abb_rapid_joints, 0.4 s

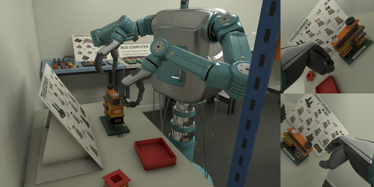R joints 80 32 -71 131 46 -109 88, 430 -101 221, 0 0 -100, 100 -7 0, 42, tips 15 18 124, 21 75 125, 4 76 125. L joints 58 44 -60 127 40 -82 48, 455 133 148, 0 1 -100, -93 37 0, 23, tips 16 -25 124, 21 -63 125, 4 -63 126. Torso joints 312. Base. Camera 875 747 451, -56 -75 -34, -80 59 2
T_ROB_R: MoveAbsJ [79.7,32.2,-71.3,131.4,46.0,-109.2,87.7], vmax, fine, tool0;
T_ROB_R: g_MoveTo 41.9;
T_ROB_R: Set_thumb [15.1,18.4,124.1];
T_ROB_R: Set_index [21.1,74.9,125.0];
T_ROB_R: Set_middle [4.2,75.8,125.2];
T_ROB_L: MoveAbsJ [58.4,44.1,-60.0,126.5,40.5,-82.0,48.3], vmax, fine, tool0;
T_ROB_L: g_MoveTo 23.2;
T_ROB_L: Set_thumb [16.3,-24.8,123.6];
T_ROB_L: Set_index [21.1,-63.2,124.9];
T_ROB_L: Set_middle [3.7,-62.8,125.7];
Set_torso [311.9];
Set_base [0.0,0.0,0.0];

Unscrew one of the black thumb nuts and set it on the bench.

T_ROB_R: MoveAbsJ [88.9,21.2,-82.0,120.9,51.4,-114.8,110.4], vmax, fine, tool0;
T_ROB_R: g_MoveTo 41.6;
T_ROB_R: Set_thumb [15.5,18.8,124.3];
T_ROB_R: Set_index [21.5,75.1,125.2];
T_ROB_R: Set_middle [4.2,74.9,124.8];
T_ROB_L: MoveAbsJ [50.4,49.5,-62.8,121.4,38.6,-65.9,38.0], vmax, fine, tool0;
T_ROB_L: g_MoveTo 7.8;
T_ROB_L: Set_thumb [16.2,-34.1,122.3];
T_ROB_L: Set_index [20.7,-57.6,124.0];
T_ROB_L: Set_middle [4.4,-57.1,124.0];
Set_base [0.1,0.0,0.0];
